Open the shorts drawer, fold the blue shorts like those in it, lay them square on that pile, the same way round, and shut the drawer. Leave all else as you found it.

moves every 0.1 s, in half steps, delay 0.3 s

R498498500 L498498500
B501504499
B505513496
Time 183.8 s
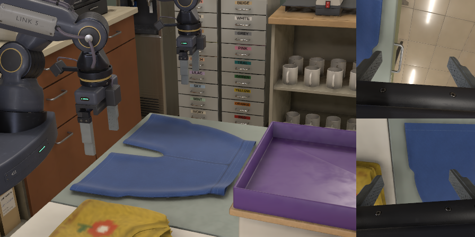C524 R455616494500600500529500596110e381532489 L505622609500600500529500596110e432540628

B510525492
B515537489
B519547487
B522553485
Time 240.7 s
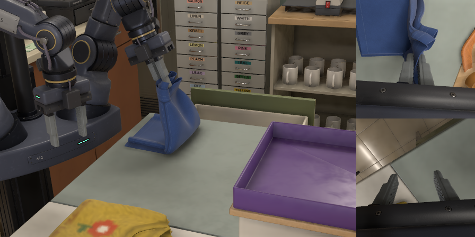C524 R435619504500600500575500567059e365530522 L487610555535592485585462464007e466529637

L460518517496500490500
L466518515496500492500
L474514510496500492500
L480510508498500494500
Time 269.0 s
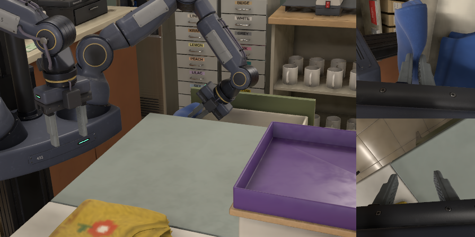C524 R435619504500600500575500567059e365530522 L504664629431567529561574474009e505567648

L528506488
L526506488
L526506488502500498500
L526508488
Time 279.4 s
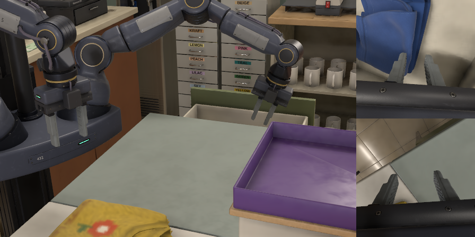C524 R435619504500600500575500567059e365530522 L555659610468594510590533473030e510573638

L481456546496486480500
L479462552496482484504
L477466562498480484500
L477472566498482484500
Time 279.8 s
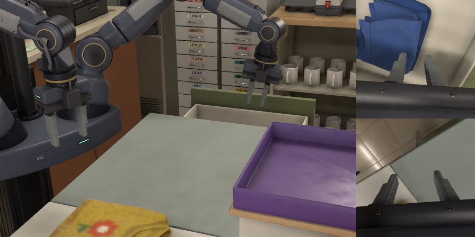C524 R435619504500600500575500567059e365530522 L552646618486599504596515478033e495554649

L479480562498484488500
L483486552498488490500
L491494528500494494500
hold
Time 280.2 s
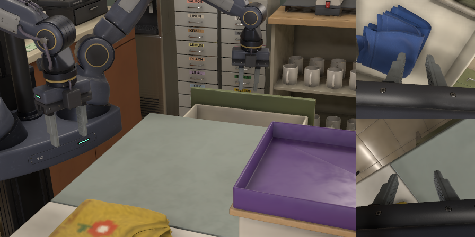C524 R435619504500600500575500567059e365530522 L548640631497600501600503491034e483544654

L498498500
hold
hold
hold
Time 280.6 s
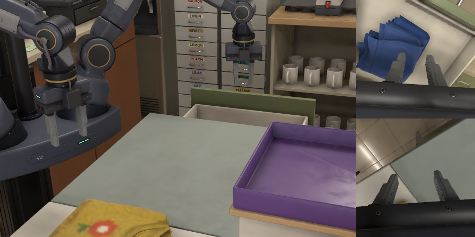C524 R435619504500600500575500567059e365530522 L547639636500600500600500495034e481542655

L498498508496496502500
L498498516494492502500
L500498524490488502500
L500498526488484504500
L501498532486482506500
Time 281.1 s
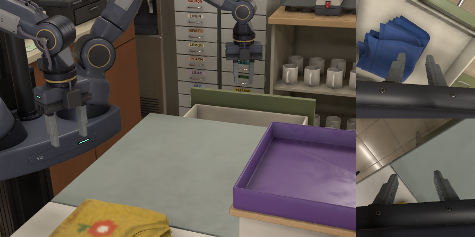C524 R435619504500600500575500567059e365530522 L547639637499600499600501497034e481542655

L501498536484480506500
L503498540482476506500
L503500542480474506500
L503500544480472506500
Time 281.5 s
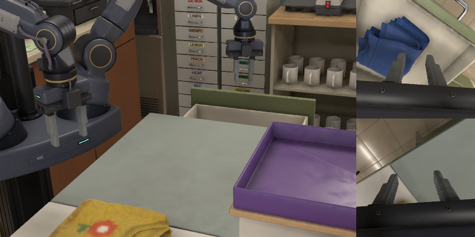C524 R435619504500600500575500567059e365530522 L548639643497599489600504508034e481543658

L503500542478472506500
L505500538478474506500
L505500536480474508500
L505500536480472508500
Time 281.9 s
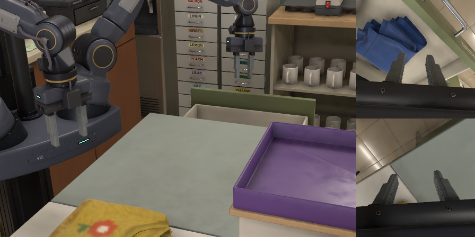C524 R435619504500600500575500567059e365530522 L549639653495596472595513528034e481548665

L505500532480474508500
L505500530480474508500
L505500528480474508500
L505504528478474510500
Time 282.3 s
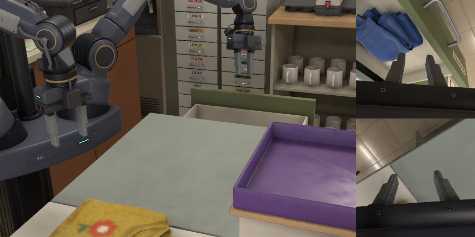C524 R435619504500600500575500567059e365530522 L551639660496590457587524543034e483554671

L506506526480474510500
L507510530480474512500
L506512528480476512500
L506518526480476512500
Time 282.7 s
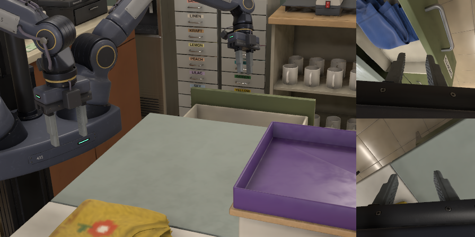C524 R435619504500600500575500567059e365530522 L552640666499583444575538555034e484561676

L506520526480474512500
L506520526480474512500
L506522524478474512500
L504526522480474512500
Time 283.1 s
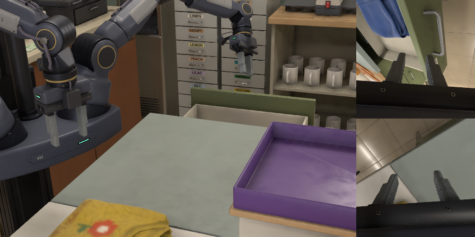C524 R435619504500600500575500567059e365530522 L554643671502575434562551560034e486568680

L504528518480474512500
L504528514480476512500
L504528512480476510500
L504532508478474512500
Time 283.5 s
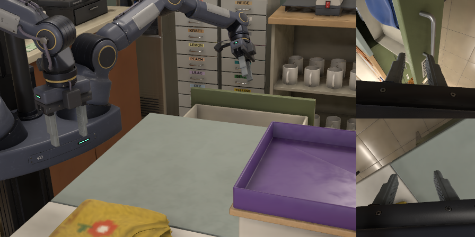C524 R435619504500600500575500567059e365530522 L556650677510564424542567561034e487581686

L504530502478476510500
L504532494476484508500
L502532488476488506500
L502532484478492504500
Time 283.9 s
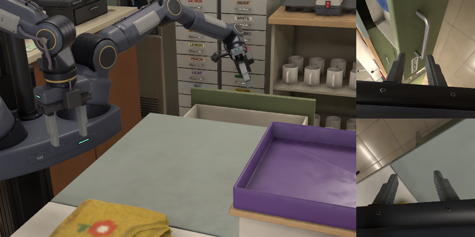C524 R435619504500600500575500567059e365530522 L557657678519553417525579556034e486591690

L502528484480494502500
L504524486484494502500
L502518488488496502500
L500508492
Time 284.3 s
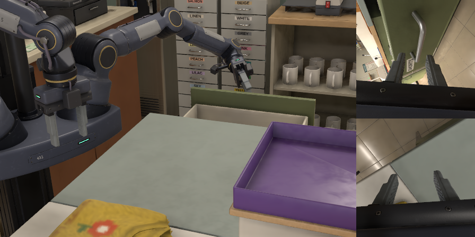C524 R435619504500600500575500567059e365530522 L558664675523539411518588544034e487602691

hold
L498498500
hold
L498500498498500500500
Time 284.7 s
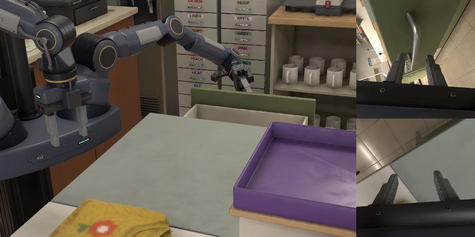C524 R435619504500600500575500567059e365530522 L559666674524535409516591539034e487607691

L500502488
L504506478
L505508472
L505510470
L505508470
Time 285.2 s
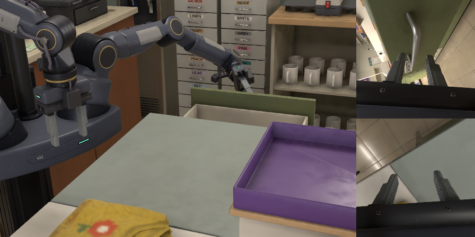C524 R435619504500600500575500567059e365530522 L559667672524534409516591538034e487607691

L506508474
L502504486
hold
L498496500
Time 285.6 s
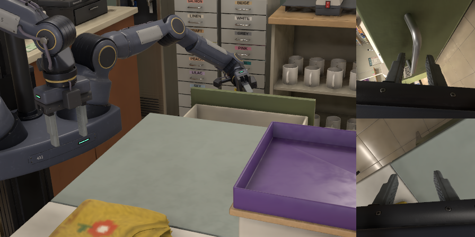C524 R435619504500600500575500567059e365530522 L561670665524534409516591538034e489606689

L498496500500500500466
hold
hold
hold
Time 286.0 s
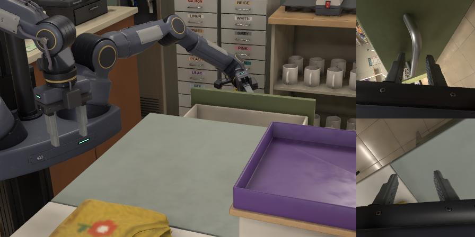C524 R435619504500600500575500567059e365530522 L561670665524534409516591538034e489606689

hold
hold
hold
hold
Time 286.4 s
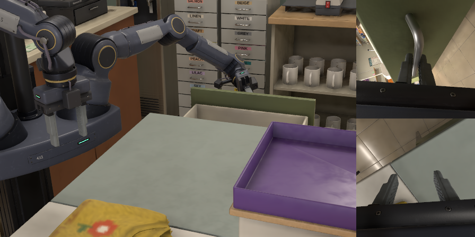C524 R435619504500600500575500567059e365530522 L561670665524534409516591538010e489606689

L496502498
L494502490
L490502482
L486502474
L483502468500500498500
L481502464
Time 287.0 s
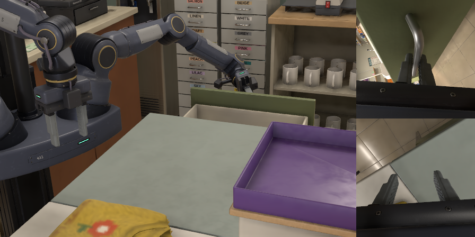C524 R436619504500600500575500567059e365530522 L561670664524534409516591538010e489605689

L479502460
L477502454
L477502450
L477502450
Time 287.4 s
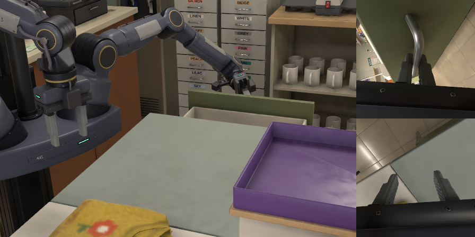C524 R435619504500600500575500567059e365530522 L558670657525534409516591539010e487598691

L477502452
L475502450
L475502450
L475502450
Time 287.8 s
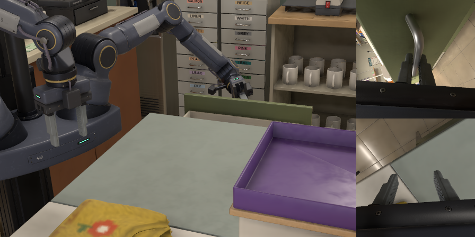C524 R435619504500600500575500567059e365530522 L554670648525534409516591539010e486594691

L475502450
L475502450
L475502450
L475502450
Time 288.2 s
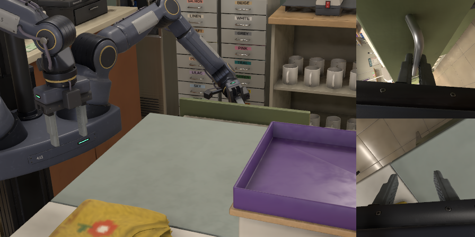C524 R435619504500600500575500567059e365530522 L550670637525534410516591539010e485589691

L475502450500502500500
L475502450
L475502452
L477502452
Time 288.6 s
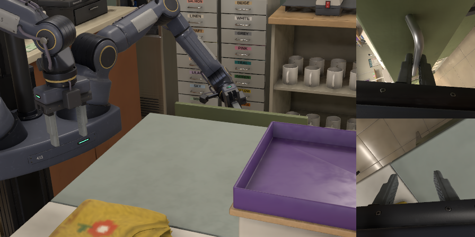C524 R435619504500600500575500567059e365530522 L546670629526534410516591539010e484587691

L475502452
L475502450
L475502450
L475502450
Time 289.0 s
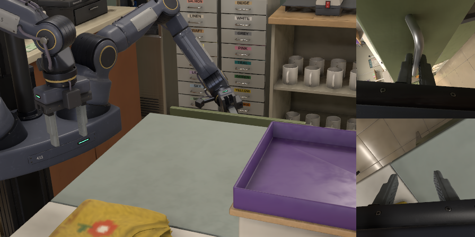C524 R435619504500600500575500567059e365530522 L542670620526534410516591539010e484586690

L475502450
L475502450
L475502452
L475502450
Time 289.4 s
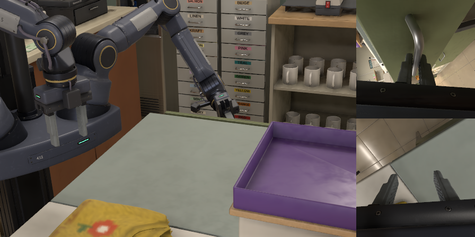C524 R435619504500600500575500567059e365530522 L538670610526534410516591539010e485587690

L475502452
L477502458
L479502462
L481502466
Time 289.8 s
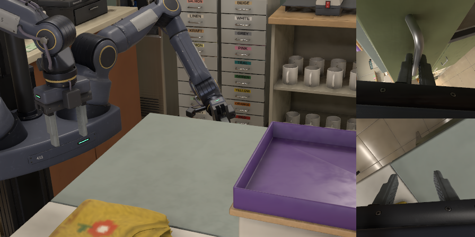C524 R435619504500600500575500567059e365530522 L534670600526534410516591539010e485589690

L483502470
L486502476
L488502484
hold
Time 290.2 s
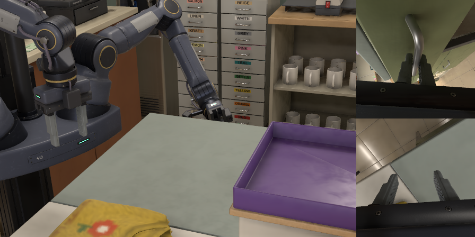C524 R435619504500600500575500567059e365530522 L531670593526534410516591539010e486592690

hold
L494502496
hold
L492502494
